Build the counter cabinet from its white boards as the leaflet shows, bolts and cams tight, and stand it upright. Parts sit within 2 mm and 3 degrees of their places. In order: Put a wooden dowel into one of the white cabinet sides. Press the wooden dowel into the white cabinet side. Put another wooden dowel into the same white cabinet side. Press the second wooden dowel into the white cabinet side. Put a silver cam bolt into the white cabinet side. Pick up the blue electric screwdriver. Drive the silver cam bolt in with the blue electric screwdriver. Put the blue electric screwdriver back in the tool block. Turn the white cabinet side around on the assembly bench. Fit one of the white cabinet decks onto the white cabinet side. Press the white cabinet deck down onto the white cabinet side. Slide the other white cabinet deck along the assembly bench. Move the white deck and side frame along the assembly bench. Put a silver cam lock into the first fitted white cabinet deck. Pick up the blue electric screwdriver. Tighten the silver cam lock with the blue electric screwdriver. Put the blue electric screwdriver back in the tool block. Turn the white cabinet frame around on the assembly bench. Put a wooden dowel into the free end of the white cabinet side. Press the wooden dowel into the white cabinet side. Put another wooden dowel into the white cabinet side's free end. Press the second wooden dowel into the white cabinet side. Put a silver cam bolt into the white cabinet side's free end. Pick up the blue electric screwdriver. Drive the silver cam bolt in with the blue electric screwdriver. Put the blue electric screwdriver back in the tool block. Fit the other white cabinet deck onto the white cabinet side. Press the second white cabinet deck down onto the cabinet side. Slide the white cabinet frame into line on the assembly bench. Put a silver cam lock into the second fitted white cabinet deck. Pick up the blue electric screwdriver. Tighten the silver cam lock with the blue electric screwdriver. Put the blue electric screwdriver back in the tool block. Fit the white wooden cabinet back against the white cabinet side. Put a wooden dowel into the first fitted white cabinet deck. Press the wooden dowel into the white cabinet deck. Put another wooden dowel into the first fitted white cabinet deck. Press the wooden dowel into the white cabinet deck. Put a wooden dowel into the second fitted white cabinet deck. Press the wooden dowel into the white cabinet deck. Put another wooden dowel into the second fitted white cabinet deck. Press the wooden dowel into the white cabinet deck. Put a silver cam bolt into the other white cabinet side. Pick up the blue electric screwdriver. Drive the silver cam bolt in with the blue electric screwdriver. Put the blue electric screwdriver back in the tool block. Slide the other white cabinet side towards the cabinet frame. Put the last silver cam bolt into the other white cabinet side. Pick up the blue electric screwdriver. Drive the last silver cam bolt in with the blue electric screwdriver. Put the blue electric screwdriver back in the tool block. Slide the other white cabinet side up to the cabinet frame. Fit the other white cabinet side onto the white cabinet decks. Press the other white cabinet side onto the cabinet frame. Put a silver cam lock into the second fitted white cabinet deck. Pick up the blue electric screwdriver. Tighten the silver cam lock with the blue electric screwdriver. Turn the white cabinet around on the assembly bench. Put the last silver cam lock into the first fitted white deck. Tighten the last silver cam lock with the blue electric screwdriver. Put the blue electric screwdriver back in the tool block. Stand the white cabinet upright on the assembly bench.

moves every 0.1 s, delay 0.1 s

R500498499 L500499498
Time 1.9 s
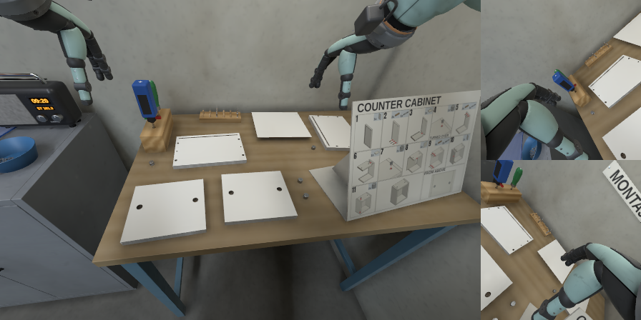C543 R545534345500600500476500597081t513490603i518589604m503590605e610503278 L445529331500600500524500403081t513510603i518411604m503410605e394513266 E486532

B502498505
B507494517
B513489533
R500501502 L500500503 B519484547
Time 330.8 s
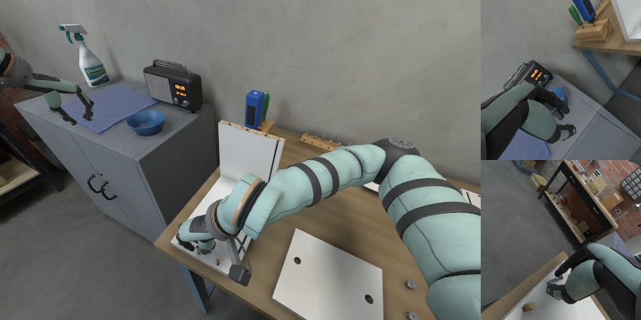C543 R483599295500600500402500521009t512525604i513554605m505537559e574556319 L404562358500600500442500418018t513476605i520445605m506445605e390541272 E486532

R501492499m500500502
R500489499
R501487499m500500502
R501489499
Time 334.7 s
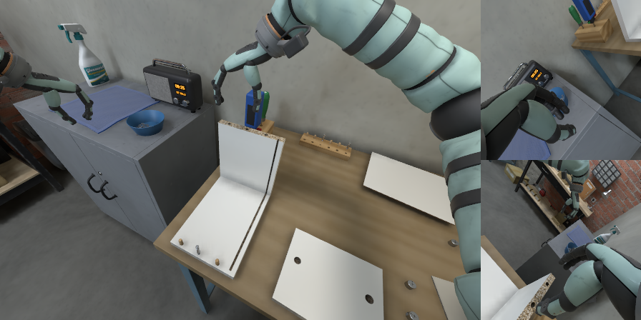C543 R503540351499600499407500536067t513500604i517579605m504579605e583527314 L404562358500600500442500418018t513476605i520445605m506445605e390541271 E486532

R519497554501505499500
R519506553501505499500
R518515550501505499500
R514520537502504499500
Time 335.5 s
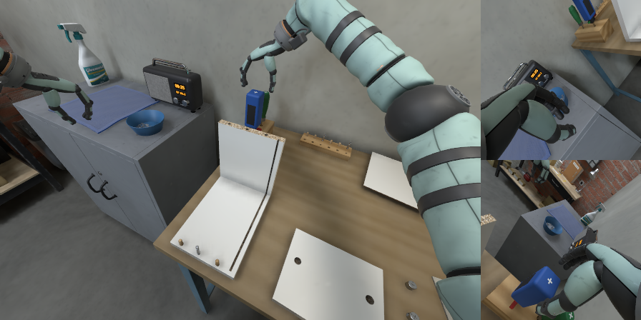C543 R514547384500600500411500545067t513500604i517579605m504579605e572531318 L404562358500600500442500418018t513476605i520445605m506445605e390541271 E486532

hold
hold
hold
hold
hold
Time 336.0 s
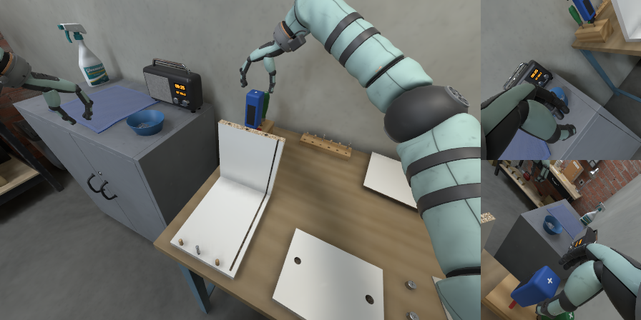C543 R514547384500600500411500545067t513500604i517579605m504579605e572531318 L404562358500600500442500418018t513476605i520445605m506445605e390541271 E486532

R500498498
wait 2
R500503498
R499508498500501500500
R500513498
R501517499
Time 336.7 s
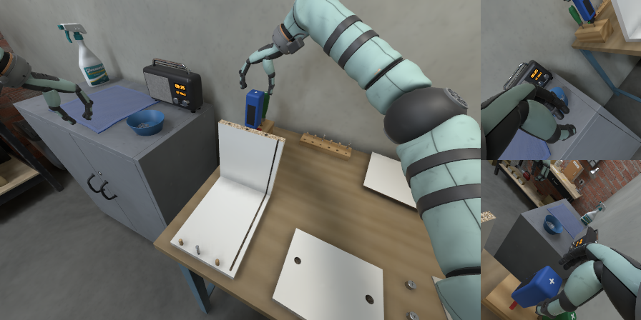C543 R514550384500600500411500546067t513500604i518579605m504579605e573533318 L404562358500600500442500418018t513476605i520445605m506445605e390541271 E486532

R501518499500501501500
R501519498
R500519498500500500500
R500519498
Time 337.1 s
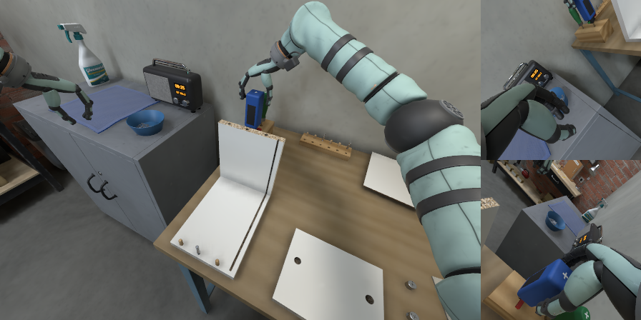C543 R514559384500600500412500547067t513500604i517579605m504579605e576539318 L404562358500600500442500418018t513476605i520445605m506445605e390541271 E486532

R500516498
R501511499
R500505499
R500500498
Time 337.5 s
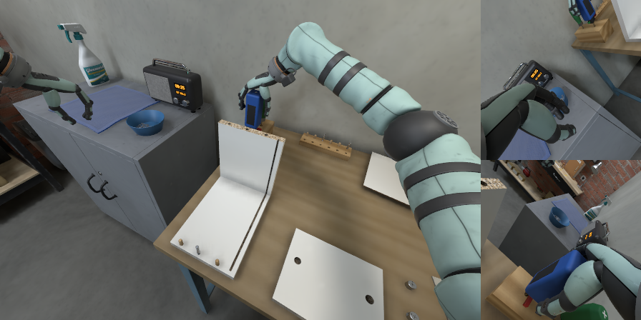C543 R514566384500600500411500546067t513500604i517579605m504579605e577542318 L404562358500600500442500418018t513476605i520445605m506445605e390541271 E486532

hold
hold
Rt500504500i500496500m500497500
Rt500506500i500494500m500495500
Rt500506500m500495500
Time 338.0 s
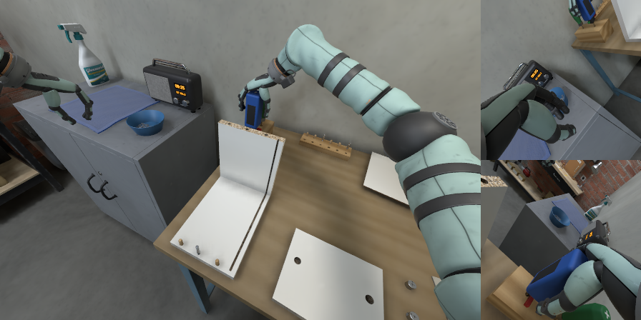C543 R514566384500600500411500546061t513502604i517576605m504576605e577542318 L404562358500600500442500418018t513476605i520445605m506445605e390541271 E486532

Rt500506500i500494500m500495500
Rt500506500i500494500m500495500
Rt500500501i500494500m500495500
Rt500498500i500495500m500495500
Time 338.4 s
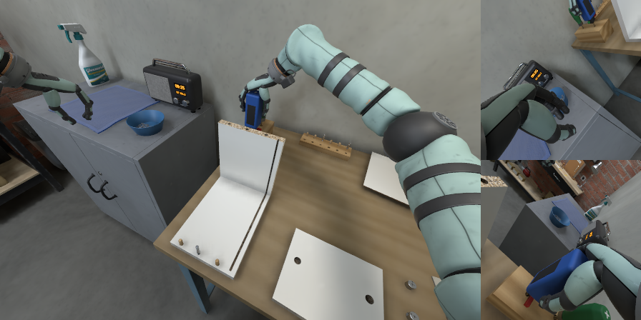C543 R514566384500600500411500546049t513508604i517569605m504570605e577542318 L404562358500600500442500418018t513476605i520445605m506445605e390541271 E486532

Ri500501500m500495500
Rm500495500
Rm500495500
Rm500495500
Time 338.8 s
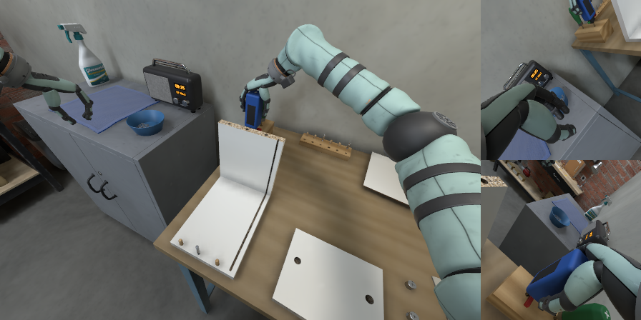C543 R514566384500600500411500546050t513505604i517569605m504565605e577542318 L404562358500600500442500418018t513476605i520445605m506445605e390541271 E486532

Rt500506500i500497500m500499500
Rt501514500i500491500m500497499
Rt501522498i500487499m500495498
Ri500488498m500492497
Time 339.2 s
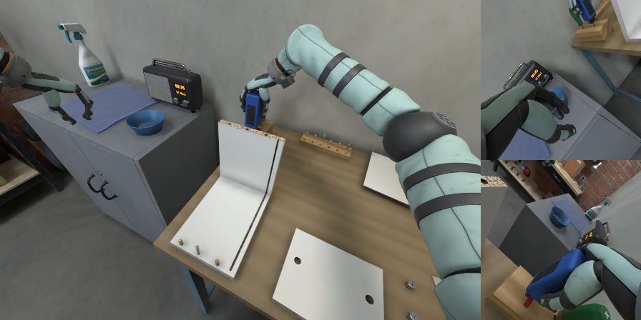C543 R514566384500600500411500546038t513514604i518565605m504565605e577542318 L404562358500600500442500418018t513476605i520445605m506445605e390541271 E486532

Rt500518496i500485497m500487497
hold
hold
hold
hold
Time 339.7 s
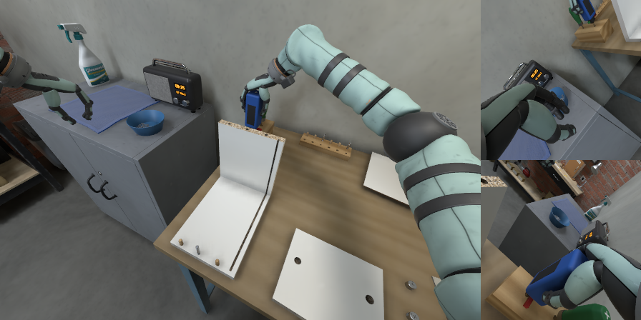C543 R514566384500600500411500546037t513514604i518563605m503563605e578542318 L404562358500600500442500418018t513476605i520445605m506445605e390541271 E486532

hold
hold
R502498498
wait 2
R501491498 L507497496500503500500
R501482498 L513496494500506500500
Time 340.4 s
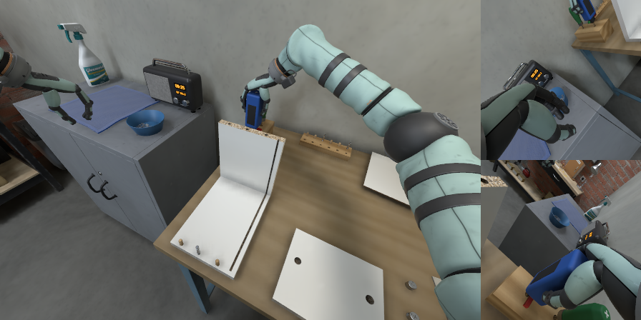C543 R514565384500600500411500546037t513514604i518563605m503563605e578541318 L404562358500600500442500419018t513476605i520445605m506445605e390541271 E486532

R501472498 L522498490500507500500
R501464498 L530502487500508500500
R500462497 L533506486500508500500
R500462497 L533507487500508500500
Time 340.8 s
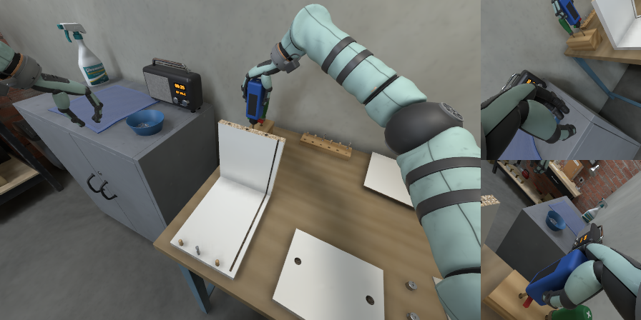C543 R514554384499600500411499546037t513514604i518563605m503563605e574534318 L415563354499600500433499426018t513476605i520445605m506445605e388543270 E486532

R500455495 L533508488500507499500
R498447491500501498500 L532509488500507499500
R494444483e479464492 L532509487500507499500e503506504
R491444474500501498500 L532509486500506499500e503507503
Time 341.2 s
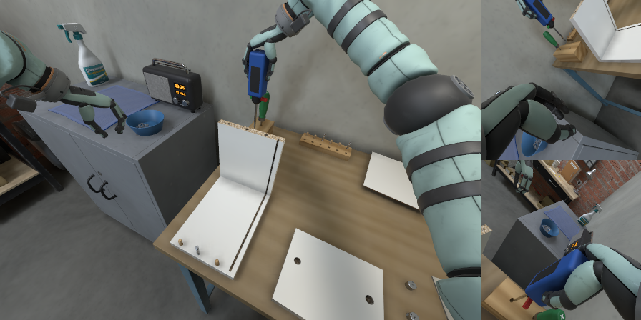C543 R513534381501600500412501547037t513513604i518562605m503562605e567521316 L429567349499600500425500434018t513476605i520445605m506445605e388546270 E486532

R489448466500501498500 L532509486500506500500
R486455459500500498500 L532510487500506500500
R485463454500499498500 L533510488500506499500
R483471450500498498500 L532510489500507500500
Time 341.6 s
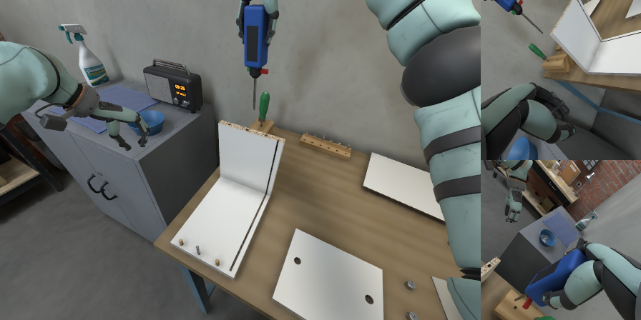C543 R508514367504600500412503547037t513513604i518562605m503562605e566510312 L443572344500600500420500441018t513476605i520445605m506445605e390550271 E486532

R482480446499497498500 L532510488500507500500
R481490443499496499500 L532510487500506500500
R480500442499495500500 L532511487500506499500
R481510443499493501500 L532511488500506499500
